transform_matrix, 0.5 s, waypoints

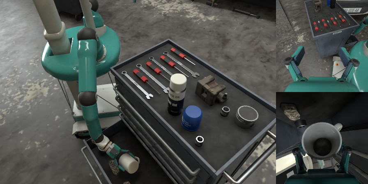R 189 -698 439, 69 -59 -41, 71 66 25, 76. L 402 29 1044, 23 -84 -50, -97 -21 -10, 96. Camera 254 -1184 1574, 4 67 -74, 99 -12 -6
right matrix: -0.125 0.710 0.692 0.189 0.467 0.658 -0.591 -0.698 -0.876 0.249 -0.414 0.439; gripper: 0.076
left matrix: 0.017 -0.973 0.229 0.402 -0.508 -0.206 -0.837 0.029 0.861 -0.102 -0.498 1.044; gripper: 0.096

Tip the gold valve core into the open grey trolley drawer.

right matrix: -0.117 0.670 0.733 0.203 0.171 0.741 -0.650 -0.689 -0.978 0.049 -0.201 0.434; gripper: 0.067
left matrix: 0.017 -0.973 0.229 0.402 -0.507 -0.206 -0.837 0.029 0.862 -0.102 -0.497 1.044
